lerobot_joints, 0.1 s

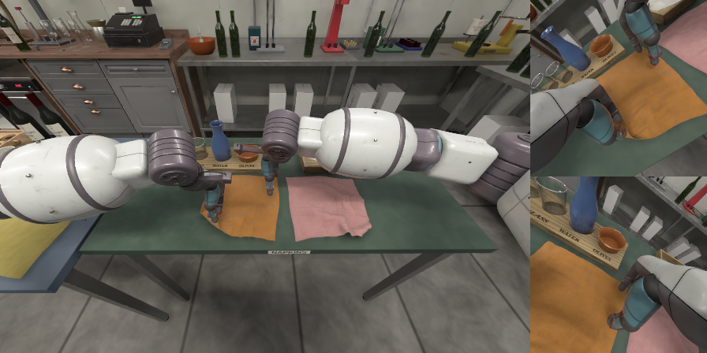R joints 108 36 -86 117 53 -88 83, 666 -16 859, -18 1 -98, 98 -5 -18, 37, tips 21 18 153, 21 98 155, 9 54 92. L joints 100 56 -78 133 59 -87 72, 546 145 857, -30 1 -95, -95 6 30, 4, tips 21 -41 154, 24 -75 155, 8 -54 93. Torso joints 383. Base. Head 0 46. Camera 233 1 1334, 70 0 -72, 0 -100 0
{"right_j1.pos": 108.1, "right_j2.pos": 36.0, "right_j3.pos": -86.0, "right_j4.pos": 116.7, "right_j5.pos": 52.5, "right_j6.pos": -88.0, "right_j7.pos": 83.4, "right_grip.pos": 31, "right_thumb_x.pos": 20.9, "right_thumb_y.pos": 18.2, "right_thumb_z.pos": 153.2, "right_index_x.pos": 21.5, "right_index_y.pos": 97.7, "right_index_z.pos": 154.8, "right_middle_x.pos": 8.9, "right_middle_y.pos": 53.9, "right_middle_z.pos": 92.4, "left_j1.pos": 99.8, "left_j2.pos": 56.2, "left_j3.pos": -78.1, "left_j4.pos": 133.4, "left_j5.pos": 58.9, "left_j6.pos": -87.1, "left_j7.pos": 72.1, "left_grip.pos": 3, "left_thumb_x.pos": 21.4, "left_thumb_y.pos": -40.6, "left_thumb_z.pos": 153.5, "left_index_x.pos": 23.9, "left_index_y.pos": -75.4, "left_index_z.pos": 155.0, "left_middle_x.pos": 8.3, "left_middle_y.pos": -54.3, "left_middle_z.pos": 92.8, "t1.pos": 382.7, "forward.pos": 0.0, "left.pos": 0.0, "turn_left.pos": 0.0, "pan.pos": 0.0, "tilt.pos": 45.9}

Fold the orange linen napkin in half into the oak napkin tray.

{"right_j1.pos": 107.3, "right_j2.pos": 35.9, "right_j3.pos": -86.3, "right_j4.pos": 116.6, "right_j5.pos": 51.6, "right_j6.pos": -87.5, "right_j7.pos": 83.6, "right_grip.pos": 31, "right_thumb_x.pos": 21.0, "right_thumb_y.pos": 18.7, "right_thumb_z.pos": 153.2, "right_index_x.pos": 21.3, "right_index_y.pos": 97.4, "right_index_z.pos": 154.7, "right_middle_x.pos": 8.9, "right_middle_y.pos": 53.9, "right_middle_z.pos": 92.5, "left_j1.pos": 99.0, "left_j2.pos": 56.2, "left_j3.pos": -78.4, "left_j4.pos": 133.3, "left_j5.pos": 58.0, "left_j6.pos": -86.6, "left_j7.pos": 72.1, "left_grip.pos": 3, "left_thumb_x.pos": 21.5, "left_thumb_y.pos": -40.4, "left_thumb_z.pos": 153.6, "left_index_x.pos": 24.0, "left_index_y.pos": -75.7, "left_index_z.pos": 155.5, "left_middle_x.pos": 8.0, "left_middle_y.pos": -54.2, "left_middle_z.pos": 92.8, "t1.pos": 382.7, "forward.pos": 0.2, "left.pos": 0.0, "turn_left.pos": 0.0, "pan.pos": 0.0, "tilt.pos": 45.9}
